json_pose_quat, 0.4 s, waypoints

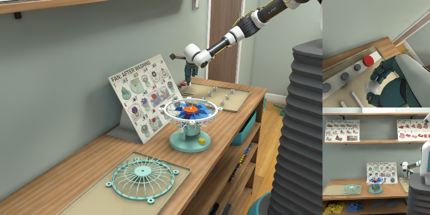R 170 -699 69, 0 -1 -100, -68 -73 0, 24, tips 16 29 124, 24 67 125, 6 67 125, -10 43 56, -22 42 51. Base. Camera 1281 449 627, -57 -71 -41, -78 63 -2
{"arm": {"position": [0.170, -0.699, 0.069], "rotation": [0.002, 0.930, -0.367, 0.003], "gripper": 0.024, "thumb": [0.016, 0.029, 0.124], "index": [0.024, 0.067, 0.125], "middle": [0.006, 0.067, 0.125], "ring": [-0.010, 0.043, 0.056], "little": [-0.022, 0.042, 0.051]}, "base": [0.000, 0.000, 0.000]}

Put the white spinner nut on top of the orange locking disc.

{"arm": {"position": [0.228, -0.631, 0.088], "rotation": [-0.002, 0.991, -0.135, 0.000], "gripper": 0.009, "thumb": [0.017, 0.045, 0.120], "index": [0.023, 0.060, 0.123], "middle": [0.006, 0.059, 0.122], "ring": [-0.010, 0.044, 0.055]}}
